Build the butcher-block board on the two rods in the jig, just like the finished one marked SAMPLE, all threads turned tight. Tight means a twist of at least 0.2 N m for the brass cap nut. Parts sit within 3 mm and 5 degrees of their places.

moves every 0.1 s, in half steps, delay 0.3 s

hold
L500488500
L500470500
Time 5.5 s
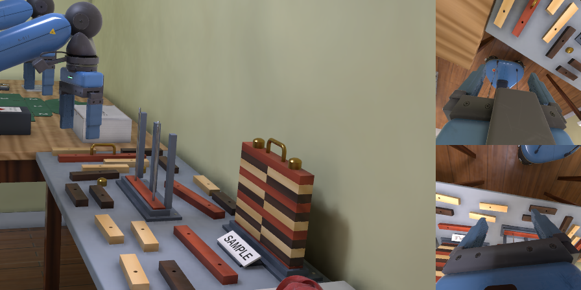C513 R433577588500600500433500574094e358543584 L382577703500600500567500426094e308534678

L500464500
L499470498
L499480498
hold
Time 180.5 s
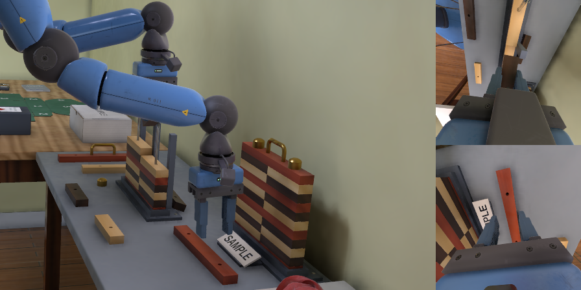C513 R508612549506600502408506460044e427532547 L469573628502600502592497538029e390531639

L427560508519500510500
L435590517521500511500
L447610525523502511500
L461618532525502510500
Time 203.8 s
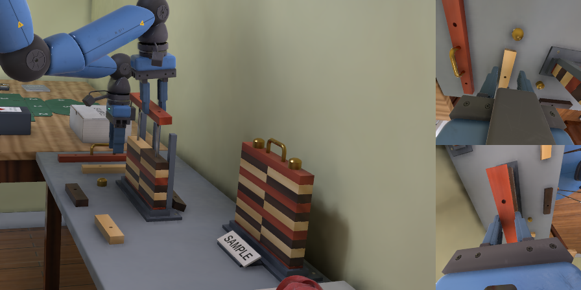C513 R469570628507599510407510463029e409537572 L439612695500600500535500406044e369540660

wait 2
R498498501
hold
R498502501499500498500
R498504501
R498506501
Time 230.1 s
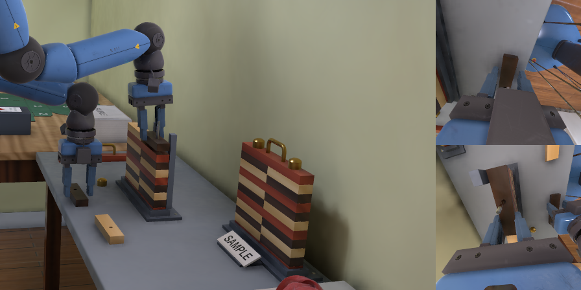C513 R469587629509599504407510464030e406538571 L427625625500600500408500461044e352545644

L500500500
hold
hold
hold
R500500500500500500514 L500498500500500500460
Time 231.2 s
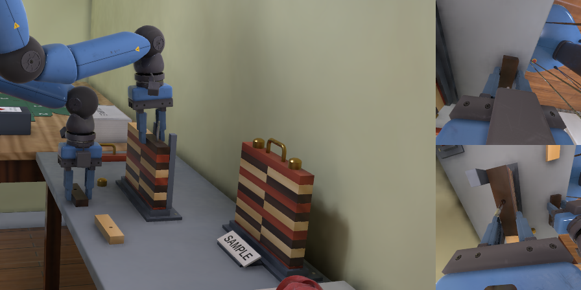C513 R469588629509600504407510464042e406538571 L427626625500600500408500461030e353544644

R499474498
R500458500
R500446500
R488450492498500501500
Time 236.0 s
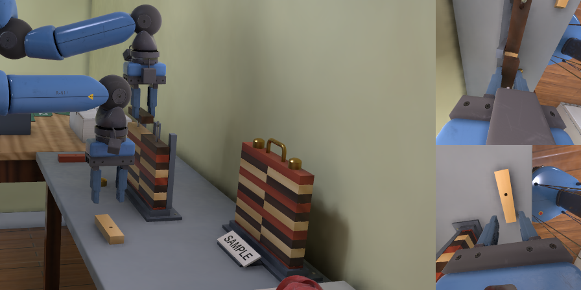C513 R451612586500600500408500460044e381545547 L461577647503600501407503463029e381536647

R499510498 L498504501
R499522498 L500508500
R497530500 L500514500500498503500
R497538500 L500516500
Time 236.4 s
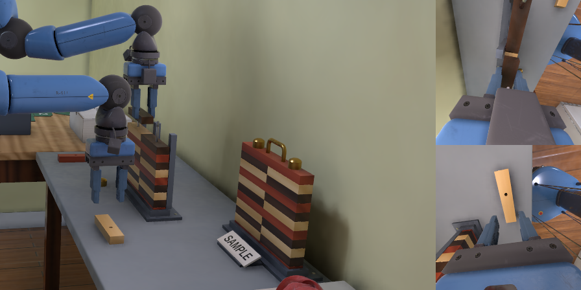C513 R451613586500600500408500460044e381545547 L461578647503600501407503463029e381536647

R499542498 L500518500500500503500
R499540498 L500518500
R500528500 L500512500
R500516500 L500506500
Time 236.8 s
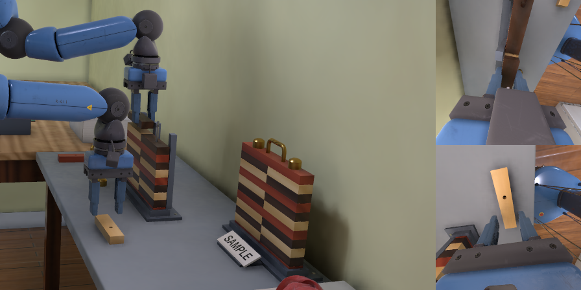C513 R450622585500600500408500460044e382545548 L461581647501600501407501462029e382536647

L500502500
hold
R500500500
L500500500501500502500
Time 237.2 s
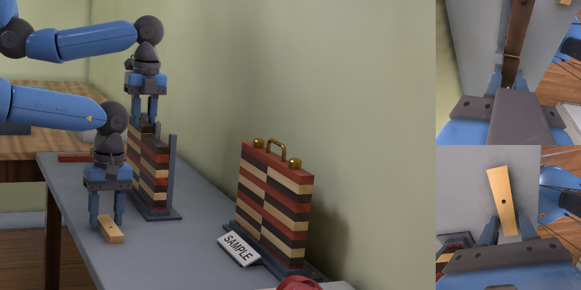C513 R450626585500600500408500460044e383545548 L462583647501600500407501462029e382536647

hold
hold
R500498500500500500460 L500500500500500500515
R500498500500500500460
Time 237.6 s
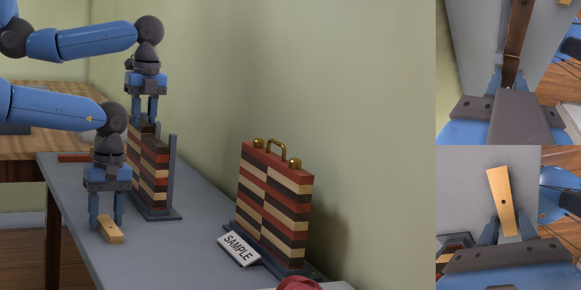C513 R450626585500600500408500460044e383545548 L462583647500600501407500462029e382535647

R500500500500500500460
hold
R500500500500500500464
hold
R500494500 L500490500
R500486500 L500474500
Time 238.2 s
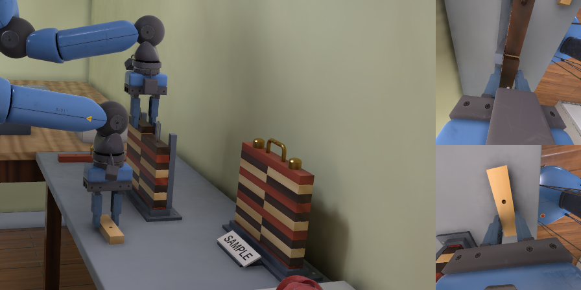C513 R450626585500600500408500460029e383545548 L462583647500600501407500462044e382535647

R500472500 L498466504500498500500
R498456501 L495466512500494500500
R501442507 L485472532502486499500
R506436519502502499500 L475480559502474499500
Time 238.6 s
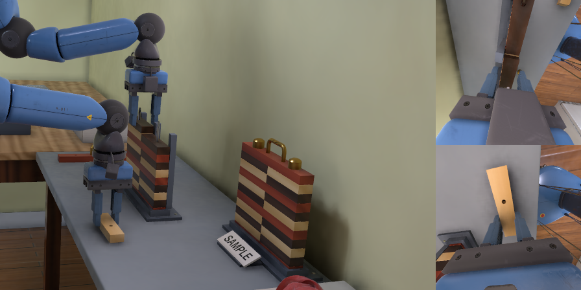C513 R450624585500600500408500460029e382545548 L462580647500600501407500462044e383535647

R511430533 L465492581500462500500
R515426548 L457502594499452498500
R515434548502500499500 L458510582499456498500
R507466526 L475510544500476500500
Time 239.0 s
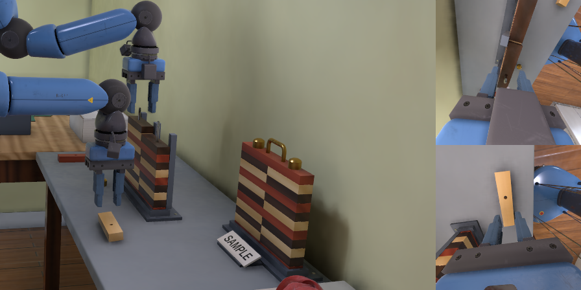C513 R451613587501600500408501460027e381545547 L459575654501600502412502452044e381536649

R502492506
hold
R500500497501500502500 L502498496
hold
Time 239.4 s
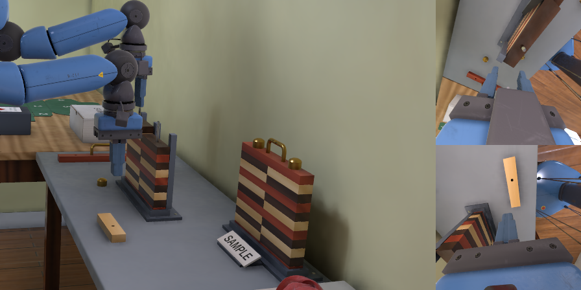C513 R453600596502600501408502461000e386545550 L450576670501600500429501429044e374539654

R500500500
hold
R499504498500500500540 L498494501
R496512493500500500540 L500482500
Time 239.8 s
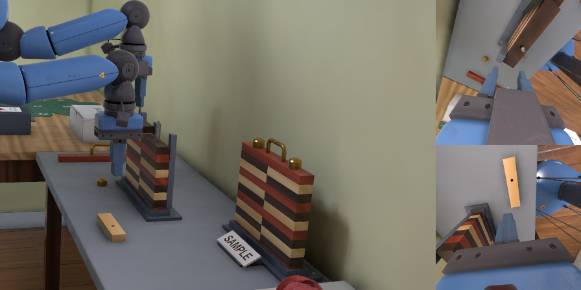C513 R453600595501600502408502461000e386545550 L451576669501600501429502429044e374539654

R493526483498500501540 L497482505500496500500
R489540472498500501540 L489494515500488500500
R488544471498500501540 L478516533499478498500
R490538477 L466538552499466498500
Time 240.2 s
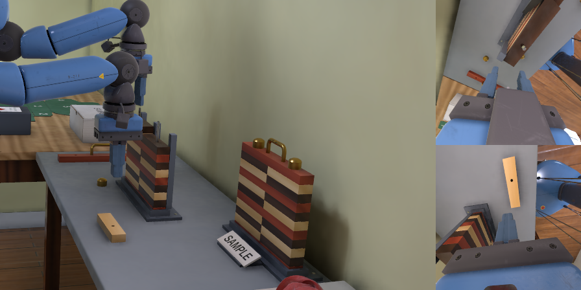C513 R453602595501600501408501461000e385545550 L451574670501600501430502429044e375539654

R494526484 L456552565500458500500
R496514493 L454558572500454500500
L453560574498450501500
R500500500 L453560574498450501500
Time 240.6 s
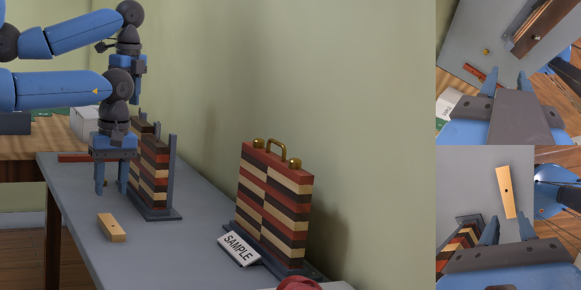C513 R451610589500600501408500461045e383545548 L446577677502600501442502418044e371540655

L452560572500452500500
L452558572500452500500
L453558574500452500500
L454558572501452502500
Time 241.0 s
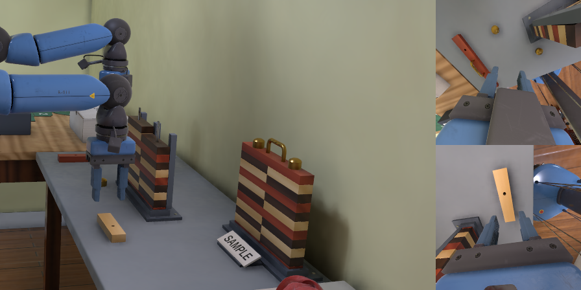C513 R451612588500600500408500461044e382545548 L434593695501600500481500402044e362542659

L458552567501454502500
L464544556500462500500
L473532542500472500500
L481520527501482502500
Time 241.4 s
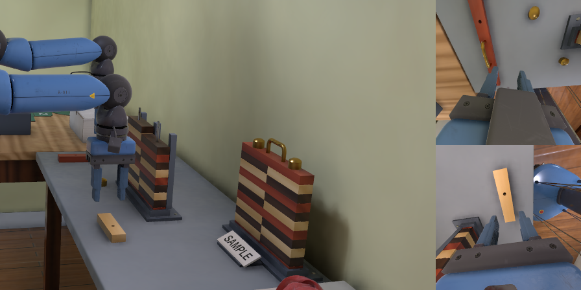C513 R451612588500600501408500461044e382545548 L424604709500600500513500401044e360542661

L491510514503490500500
hold
L500500500500500500500
hold
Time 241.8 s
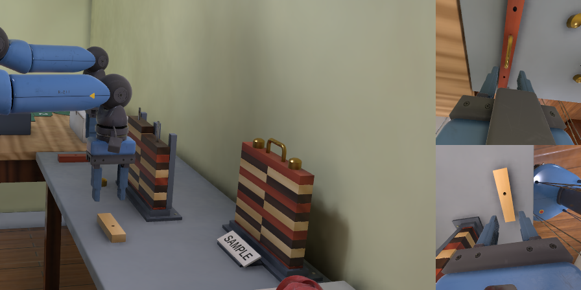C513 R451612588500600500408500461044e382545548 L418612719500600499536499407044e360541665

hold
hold
hold
R499500498
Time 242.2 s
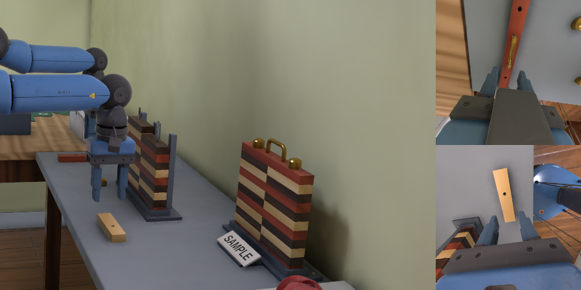C513 R451612588500600500408500461044e382545548 L418613719500600500537500407044e360541665

hold
R499500498
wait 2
R500510500
R500520500
R500532500497500500500
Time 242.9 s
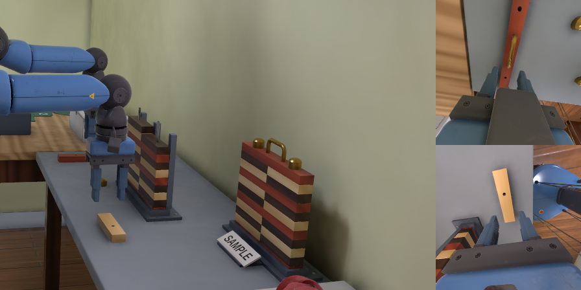C513 R450612588500600500408500461044e382545547 L418613719500600500537500407044e360541665

R500538497
R500542497500500500500
R500540500
R500528500
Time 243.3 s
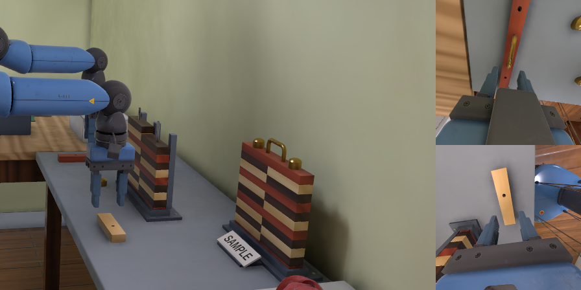C513 R450618588500600499408500461044e383545548 L418613719500600500537500407044e360541665

R500516500
hold
R500502500
hold
